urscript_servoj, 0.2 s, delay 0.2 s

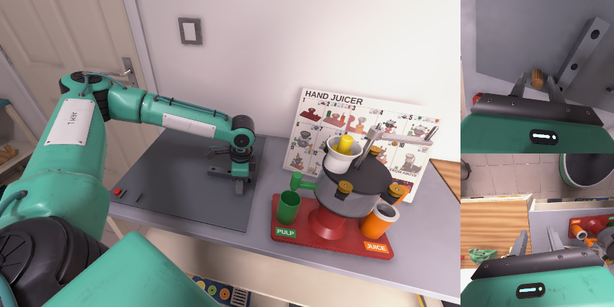R joints 120 60 -93 95 -72 111 -172, 545 -390 361, 0 0 -100, -50 87 0, 43. L joints 99 59 -113 115 88 -75 -2, 511 296 44, 0 0 -100, 85 53 0, 43. Torso joints 543. Base. Head 36 40. Camera 123 50 563, 62 45 -64, 59 -81 0
servoj([2.0941, 1.0443, -1.6216, 1.6561, -1.2620, 1.9424, -2.9973]) # right
rq_move(156) # right
servoj([1.7352, 1.0223, -1.9667, 2.0157, 1.5362, -1.3007, -0.0274]) # left
rq_move(155) # left
set_torso([0.543])
set_base([0.000, 0.000, 0.0000])
set_head([0.6303, 0.6978])

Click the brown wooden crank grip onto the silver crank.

servoj([1.7261, 1.0205, -1.9683, 2.0130, 1.5281, -1.2931, -0.0264]) # left
set_base([0.000, 0.000, -0.0002])
set_head([0.6287, 0.6985])
